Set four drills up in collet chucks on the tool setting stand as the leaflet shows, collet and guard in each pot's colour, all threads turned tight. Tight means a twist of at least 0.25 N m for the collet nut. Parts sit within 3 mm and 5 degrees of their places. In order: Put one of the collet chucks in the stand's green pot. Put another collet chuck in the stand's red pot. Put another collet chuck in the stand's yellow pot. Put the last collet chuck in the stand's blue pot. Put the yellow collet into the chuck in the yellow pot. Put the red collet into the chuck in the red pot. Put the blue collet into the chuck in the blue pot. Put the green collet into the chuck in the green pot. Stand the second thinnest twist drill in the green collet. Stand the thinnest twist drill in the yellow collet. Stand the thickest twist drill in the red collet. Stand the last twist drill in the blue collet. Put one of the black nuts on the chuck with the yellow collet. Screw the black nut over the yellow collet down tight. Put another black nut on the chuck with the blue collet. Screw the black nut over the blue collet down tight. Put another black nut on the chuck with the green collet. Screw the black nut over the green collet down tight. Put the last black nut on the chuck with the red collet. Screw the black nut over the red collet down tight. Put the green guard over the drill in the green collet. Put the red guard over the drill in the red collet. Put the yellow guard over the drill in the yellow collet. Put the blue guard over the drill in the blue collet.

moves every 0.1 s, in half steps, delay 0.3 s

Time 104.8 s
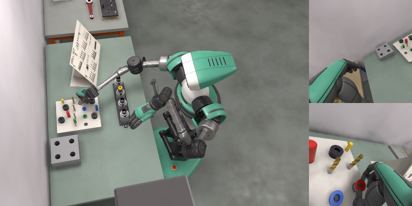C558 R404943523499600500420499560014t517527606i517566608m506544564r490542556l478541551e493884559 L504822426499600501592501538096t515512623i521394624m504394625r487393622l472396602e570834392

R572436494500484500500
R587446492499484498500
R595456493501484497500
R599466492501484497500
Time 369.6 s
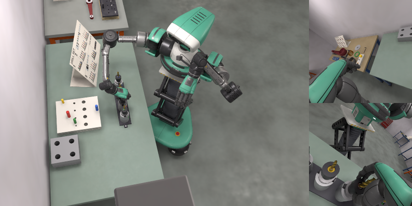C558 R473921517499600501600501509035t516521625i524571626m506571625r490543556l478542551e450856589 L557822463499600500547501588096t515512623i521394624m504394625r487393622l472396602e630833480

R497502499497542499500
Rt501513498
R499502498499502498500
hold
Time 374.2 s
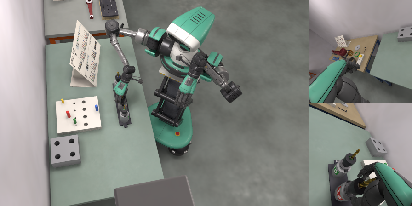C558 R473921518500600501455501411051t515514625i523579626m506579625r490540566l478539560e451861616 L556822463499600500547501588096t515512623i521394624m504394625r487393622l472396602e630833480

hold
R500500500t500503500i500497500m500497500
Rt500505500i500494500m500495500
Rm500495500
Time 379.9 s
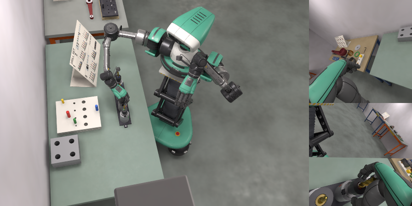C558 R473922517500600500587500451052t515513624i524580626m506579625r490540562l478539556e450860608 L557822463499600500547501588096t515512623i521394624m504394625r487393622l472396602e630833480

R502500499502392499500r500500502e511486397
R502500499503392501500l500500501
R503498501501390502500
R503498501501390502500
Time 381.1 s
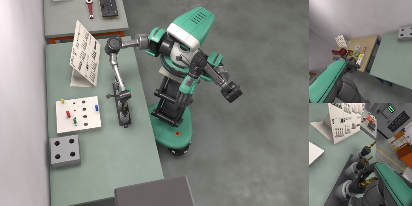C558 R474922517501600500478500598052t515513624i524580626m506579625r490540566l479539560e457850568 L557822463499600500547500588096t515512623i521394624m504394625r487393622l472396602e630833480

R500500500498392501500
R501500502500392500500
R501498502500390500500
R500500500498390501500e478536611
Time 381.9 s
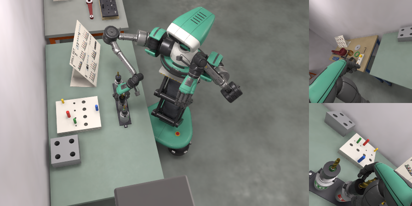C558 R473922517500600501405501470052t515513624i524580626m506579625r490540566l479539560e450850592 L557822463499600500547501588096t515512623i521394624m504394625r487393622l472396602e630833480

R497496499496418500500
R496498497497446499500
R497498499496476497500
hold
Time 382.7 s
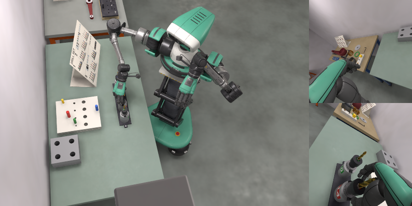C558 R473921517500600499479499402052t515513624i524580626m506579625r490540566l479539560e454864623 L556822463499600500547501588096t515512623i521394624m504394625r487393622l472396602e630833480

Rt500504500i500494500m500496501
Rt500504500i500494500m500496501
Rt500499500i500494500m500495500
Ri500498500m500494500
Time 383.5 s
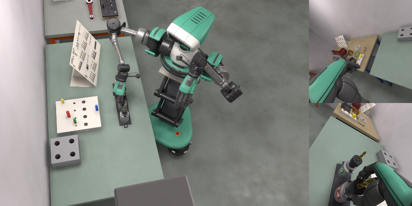C558 R473922517500600499479499402039t515517625i524571626m506570626r490540566l479539560e454864623 L557822463499600500547501588096t515512623i521394624m504394625r487393622l472396602e630833480

Rt501510499l501501497
R501500502502516499500m500495498r500500497l501501497
R501500502502542499500i499493499r500500497
R501500502501568502500t501510499l500500498
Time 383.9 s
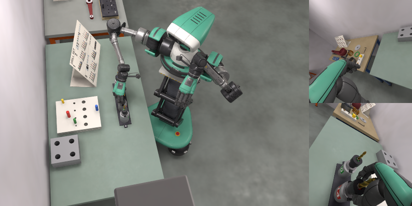C558 R473922517500600499479499402036t515519624i524570626m506569625r490540564l479539557e454864623 L556822463499600500547501588096t515512623i521394624m504394625r487393622l472396602e630833480

R503500501501592502500t501512498i499492499m500494498r500500497l500500498
R503500501500606500500t502513498i499491498m499493498l500500498
R503500498500610500500r500501497l500501498
R503502498501610502500l500501498
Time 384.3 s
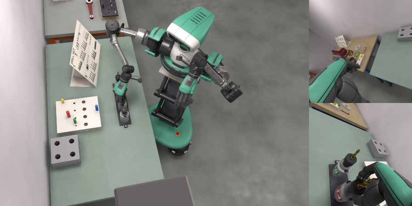C558 R473922518500600500444500417036t514519625i524570626m507569625r490540561l479540555e452862618 L556822463499600500547501588096t515512623i521394624m504394625r487393622l472396602e630833480

R503500498501610502500t503514498m500493498r500501498e510480375
R503500498503610501500e519478391 Le500500500
R505502497502608499500e528462404 Le500500500
R503500498502610499500t504513498r499501499l500501499e531462421
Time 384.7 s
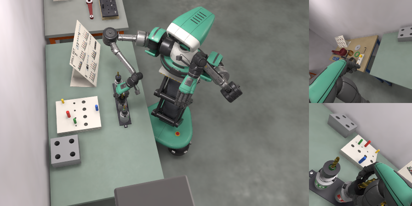C558 R473922518500600499401500485035t513519624i524569626m506569625r490541558l479541552e449856593 L556822463499600500547501588096t515512623i521394624m504394625r487393622l472396602e630833480

R503500496502610499500e529468438
R503500496502610499500
R503500496500610500500e508508477
R501500497500610500500
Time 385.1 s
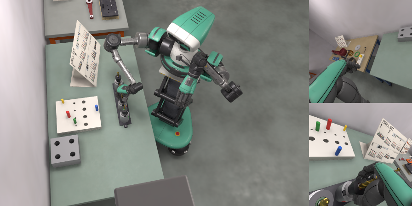C558 R473922518500600500422500563035t514520625i524570626m506570625r490542557l478542551e454849574 L556822463499600500547501588096t515512623i521394624m504394625r487393622l472396602e630833480

R500502496499610498500
R500502496499610498500
R500500496499610498500e484512529
R497500495499610498500
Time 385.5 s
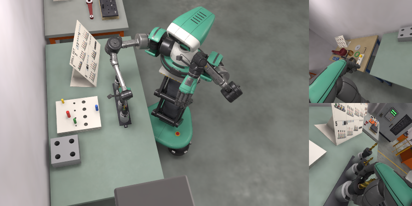C558 R474922518499600500493500600035t514520625i524570626m506569625r490542556l478542551e457849567 L557822463499600500547501588096t515512623i521394624m504394625r487393622l472396602e630833480

R495502496497612499500
R496502497497612499500
R496500497497612499500
R495500498497610499500
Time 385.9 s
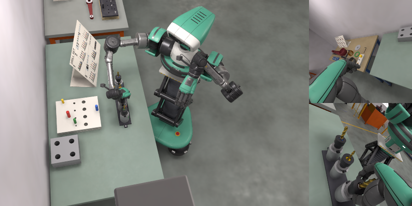C558 R474922517499600501568500573035t515520625i524570626m506570625r490542556l478542551e454853573 L557822463499600500547501588096t515512623i521394624m504394625r487393622l472396602e630833480

R495502498497610499500
R495502498497602499500
R496500500497584499500
R496500500497556499500
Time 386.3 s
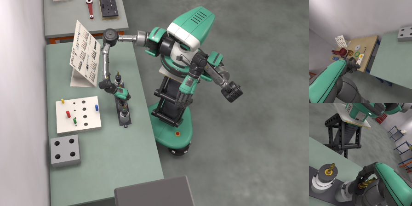C558 R474922517499600501600501499035t515520625i524570626m506569625r490542556l478542551e450856591 L557822463499600500547501588096t515512623i521394624m504394625r487393622l472396602e630833480

R497500499497526499500
hold
hold
hold
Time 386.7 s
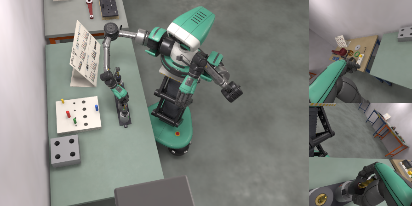C558 R473922517500600500586500449035t515520625i524570626m506569625r490542556l478542551e450859607 L557822463499600500547501588096t515512623i521394624m504394625r487393622l472396602e630833480

Rt501507499i499495499m500497499
Rt499500500i500499500m500499500
Rt500499500i500501500m500501500
Rt500498500i500502500m500502500
Rt500498500i500502500m500502500
Rt500497500i500502500m500503500
Rt500494500i499509500m500508500r500499502l500499503
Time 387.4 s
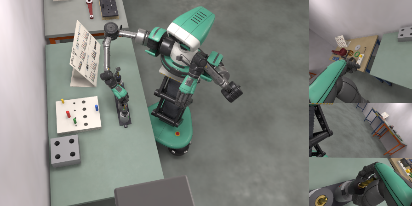C558 R473922517500600500586500448039t515518625i525572626m506571626r490542556l478542551e450859609 L557822463499600500547501588096t515512623i521394624m504394625r487393622l472396602e630833480

Rt500496500i499507500r500498506
Rl501498506
Rl500499503
R500500500500486500500i500499500r500500502l500500503
R500500500500460500500t500501500r500500502l500500502
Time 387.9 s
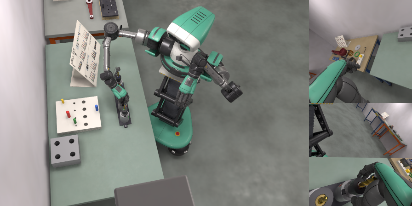C558 R473922517500600499585500448051t515514625i524580626m506578626r490541559l478541553e450859609 L556822463499600500547501588096t515512623i521394624m504394625r487393622l472396602e630833480

R500500500502432499500e493484435
R502500499502408499500r500500502
R502500499500394500500r500500502l501500501
R502500499500390500500e511486402
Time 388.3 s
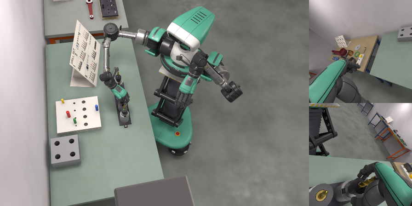C558 R473922517500600499592500460052t515513625i524580626m506580626r490540563l478540557e450858605 L557822463499600500547501588096t515512623i521394624m504394625r487393622l472396602e630833480

R502498499501390502500
R503498501501390502500l500499501
R503498501501390502500
R501498502501390502500e520484443
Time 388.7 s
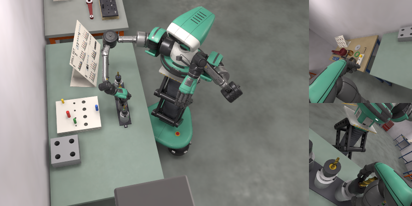C558 R473922517501600499594500534051t515514625i524580626m506580626r490540565l479540559e450855585 L556822463499600500547501588096t515512623i521394624m504394625r487393622l472396602e630833480

R501500502501390502500
R501500502501392502500
R500498500501392502500
R500498500501390502500e504478500
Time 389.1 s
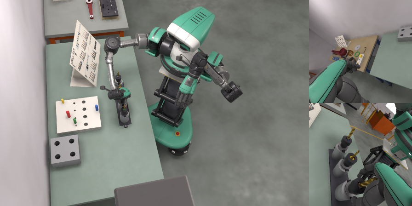C558 R474922517501600499539501592051t515514625i524580626m506580626r490540566l478539559e455853571 L556822463499600500547501588096t515512623i521394624m504394625r487393622l472396602e630833480

R499498503501390502500
R499498503498390501500
R500500500498392501500
R498498501500392500500e487484553
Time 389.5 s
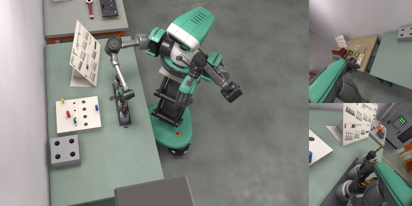C558 R474922517501600500459500591051t515514625i524580626m506580626r490540566l478539559e457850568 L556822463499600500547501588096t515512623i521394624m504394625r487393622l472396602e630833480

R498498501500390500500
R501500502498390501500
R503500501498392501500e476540612
R501498502500392500500e483562629
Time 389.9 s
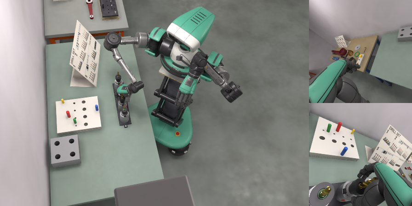C558 R473922517501600500405501531051t515514625i524580626m506580626r490540566l478539559e454846577 L557822463499600500547501588096t515512623i521394624m504394625r487393622l472396602e630833480

R498500501499392498500
R498500501499390498500
R497498502497400499500
R498498501497418499500
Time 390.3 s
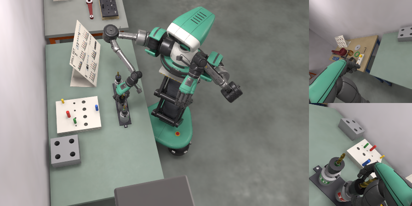C558 R473922517500600501413501451051t515514625i524580626m506580626r490540566l478539559e450853599 L557822463499600500547501588096t515512623i521394624m504394625r487393622l472396602e630833480

R497498499496446497500
R497498499496476497500
hold
R500500500
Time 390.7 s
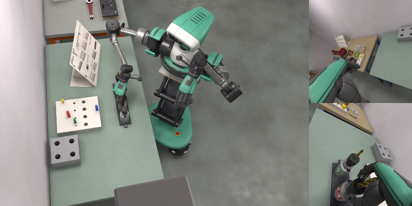C558 R473922518499600501468501405051t515514625i524580626m506580626r490540566l478539559e453863621 L556822463499600500547501588096t515512623i521394624m504394625r487393622l472396602e630833480

Rt500505500i500494500m500494500
hold
Rt500505500i500494500m500494500
Rt500505500i500493500m500494500
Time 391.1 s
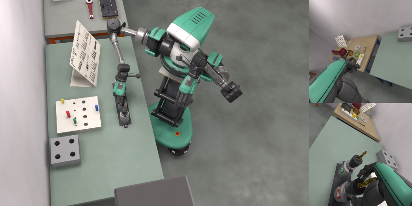C558 R473922517500600499479499402051t515514625i524580626m506580626r490540566l478539559e454864623 L556822463499600500547501588096t515512623i521394624m504394625r487393622l472396602e630833480

Rt500505500i500493500m500494500
Rt500500499i500498500m500494500
Rt500503499i499496499m500498499
Rt500509498i499494498m500497498r500500499l501500499
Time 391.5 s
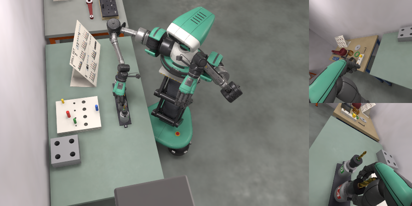C558 R473922517500600499479499402039t515519625i524573626m506573626r490540566l478539559e454864623 L557822463499600500547501588096t515512623i521394624m504394625r487393622l472396602e630833480

Rt501514498i499491498m500495498r500500497l501500497
Rt501515497i499491498m500494498
R501500502500516500500r500500497
R501500502500542500500r500500497l501501497
R503500501503568501500
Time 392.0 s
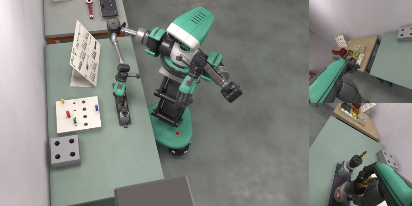C558 R473922517500600499479499402036t515520624i524571626m506570625r490540564l479539558e454864623 L556822463499600500547501588096t515512623i521394624m504394625r487393622l472396602e630833480

R503502501503592501500t502512498r500500497e478476416 Le500500500
R502502499500606500500t503513498r500501497l500500498
R503500498500610500500l500500498
R503500498501610502500r500501497l500500498e498466366
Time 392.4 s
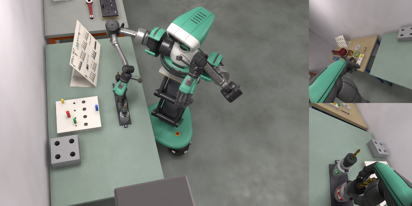C558 R473922518500600500444501417035t514521624i524571626m506570625r490540561l479540554e452862618 L557822463499600500547501588096t515512623i521394624m504394625r487393622l472396602e630833480

R503500498501610502500l500501498
R503500498503610501500e517482392
R503502498502608499500t505514497r500501499e527464405 Le500502500
R503500496502608499500e533452420
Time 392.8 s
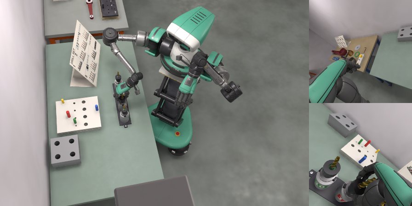C558 R473922518501600499401500485035t513520624i524570626m506570625r490541557l479540552e449856593 L556822463499600500547501588096t515512623i521394624m504394625r487393622l472396602e630833480

R503500496502610499500e529466438
R502500495502612499500i499491498r499502499l500501500
R500500496500610500500
R498500497499610498500e501514490
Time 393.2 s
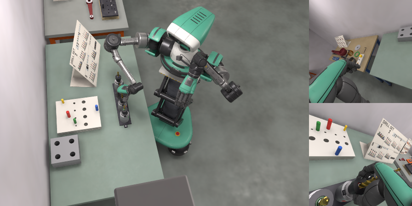C558 R473922518500600499422500562035t514521624i524571626m506570625r490542556l479541551e455849573 L557822463499600500547501588096t515512623i521394624m504394625r487393622l472396602e630833480

R498500497499610498500
R498500497499610498500
R498502497499610498500
R495500496499610498500
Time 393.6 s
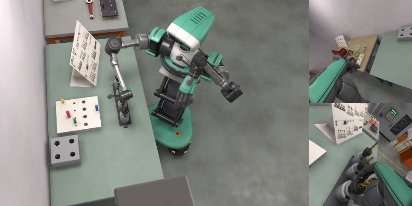C558 R474922518499600500493500600035t514521624i524571626m506570625r490543556l478542551e457850567 L557822463499600500547501588096t515512623i521394624m504394625r487393622l472396602e630833480

R496500497497612499500
R496502497497612499500
R495500498497610499500
R496500500497610499500
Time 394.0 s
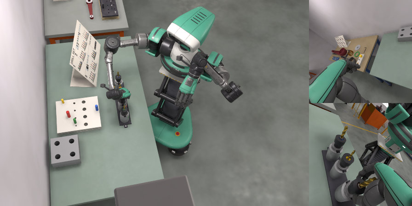C558 R474922517499600501568500573035t515521624i524571626m506570625r490543556l478542551e454854573 L557822463499600500547501588096t515512623i521394624m504394625r487393622l472396602e630833480

R496500500497612499500
R497500502497602499500
R497500502497584499500
R498500501497556499500
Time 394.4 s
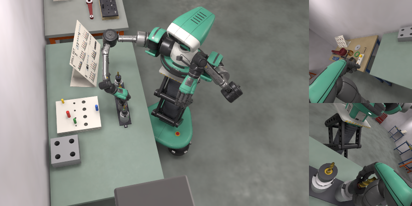C558 R474922517499600501600501499035t515521624i524571626m506570625r490543556l478542551e450857591 L557822463499600500547501588096t515512623i521394624m504394625r487393622l472396602e630833480

R498500501497526499500
hold
hold
hold
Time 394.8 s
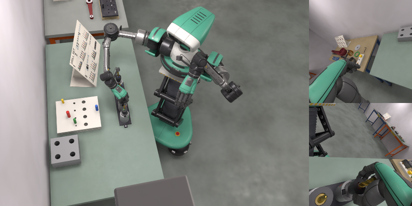C558 R473922517500600500586500449035t515521624i524571626m506570625r490543556l478542551e450859607 L557822463499600500547501588096t515512623i521394624m504394625r487393622l472396602e630833480

Rt502507499i499495499m500497499
Rt499500500i500499500m500499500
Rt500499500i500501500m500501500
Rt500498500i500502500m500502500
Rt500498500i500502500m500502500
Rt500497500i500503500m500503500
Rt500494500i500507500m500507500r500498504l501498502
Rt500496500r500499503l500499503
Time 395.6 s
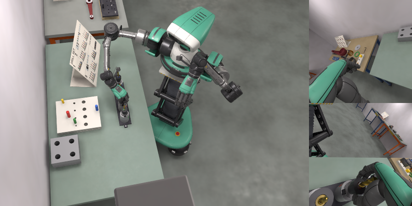C558 R473922517500600500585500448040t515518624i524574626m506573625r490543556l478542551e450860609 L557822463499600500547501588096t515512623i521394624m504394625r487393622l472396602e630833480

Ri499504500r500498507l501498506
Rr500500504l500500504
R500500500500486500500r500500504l500500502e497490486
R500500500500460500500r500500502l500500502
R502498499500430500500r500500502
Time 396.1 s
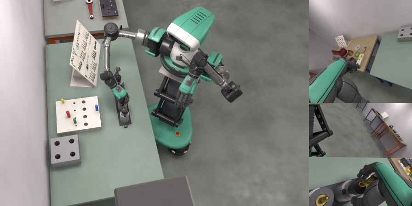C558 R473922517500600500585500448051t514514624i524580626m506579625r490542560l478540554e450860609 L556822463499600500547501588096t515512623i521394624m504394625r487393622l472396602e630833480

R502500499503408501500r500500502
R501500497501396502500l501500501e503482400
R503500498500390500500r500499501
R503498501502390499500
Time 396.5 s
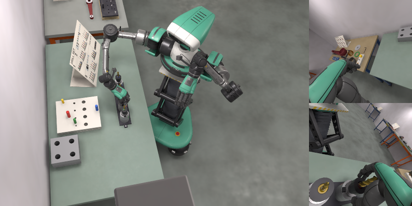C558 R473922517500600499597500475052t515514624i523580626m506579625r490541564l478540558e449858601 L557822463499600500547501588096t515512623i521394624m504394625r487393622l472396602e630833480

R503498501503390501500r500499501l500499501
R501500502501390502500
R501498502501390502500e521484444
R503498501501390502500
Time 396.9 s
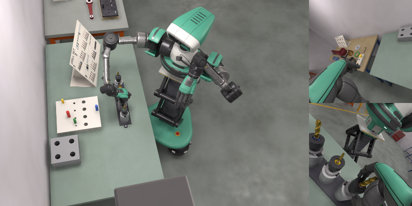C558 R473922517501600499585500552052t515514624i523580626m506579625r490541565l479540559e451855581 L556822463499600500547501588096t515512623i521394624m504394625r487393622l472396602e630833480

R502498499501390502500
R500500500501392502500e515466482
R501500502501392502500
R499498503501390502500e503470510
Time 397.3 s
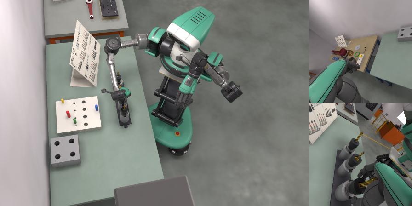C558 R474922517501600499519501598052t515514624i523580626m506579625r490540566l478539560e455853569 L556822463499600500547501588096t515512623i521394624m504394625r487393622l472396602e630833480

R498498501500390500500
R499498503500392500500
R501500502500392500500
R500500500498392501500
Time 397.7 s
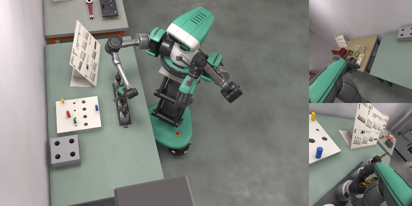C558 R473923517500600500441500580052t515514624i523580626m506579625r490540566l478539560e457847568 L557822463499600500547500588096t515512623i521394624m504394625r487393622l472396602e630833480

R500500500497392499500e475520594
R501500502499390498500e473552619
R501500502500390500500e481570633
R497498504498394501500
